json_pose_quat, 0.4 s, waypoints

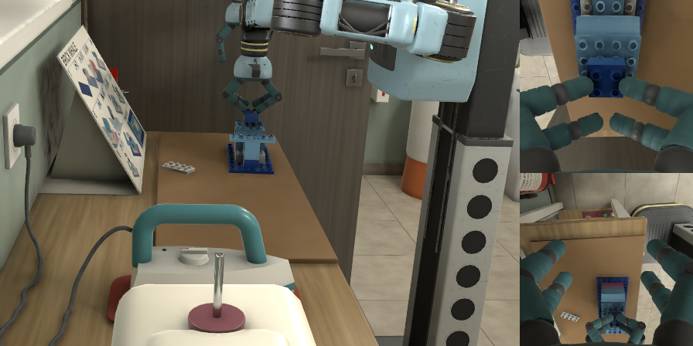R 392 -282 197, 0 0 -100, -100 5 0, 76, tips 19 -46 131, 19 46 131, -19 46 131, -19 -45 131. L 384 -72 104, 0 0 -100, 100 -5 0, 20, tips 19 18 109, 19 -18 109, -19 -10 106, -19 11 106. Base. Camera 583 1559 506, -13 -94 -31, -99 12 6
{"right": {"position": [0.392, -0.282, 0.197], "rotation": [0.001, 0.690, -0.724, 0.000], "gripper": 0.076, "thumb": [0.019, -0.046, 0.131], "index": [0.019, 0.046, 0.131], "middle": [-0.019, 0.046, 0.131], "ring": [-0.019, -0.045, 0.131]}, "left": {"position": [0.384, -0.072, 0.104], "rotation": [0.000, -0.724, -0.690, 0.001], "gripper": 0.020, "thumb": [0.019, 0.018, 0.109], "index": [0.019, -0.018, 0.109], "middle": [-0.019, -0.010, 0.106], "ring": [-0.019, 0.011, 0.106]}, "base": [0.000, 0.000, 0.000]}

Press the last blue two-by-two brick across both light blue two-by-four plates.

{"right": {"rotation": [0.001, 0.690, -0.724, 0.001], "thumb": [0.019, -0.047, 0.131], "index": [0.019, 0.047, 0.131]}, "left": {"position": [0.387, -0.071, 0.098], "rotation": [0.007, -0.724, -0.690, 0.002], "gripper": 0.005, "thumb": [0.019, 0.013, 0.107], "index": [0.019, -0.010, 0.105]}}
